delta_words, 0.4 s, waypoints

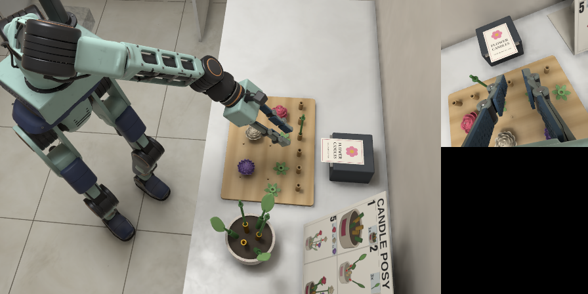R 93 1000 588, 67 73 -17, -24 0 -97, 30. Camera 1162, -6 87 48, 100 7 0

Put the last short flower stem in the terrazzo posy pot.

R right 30 down 41 away 75 ccw 5 tipright 2
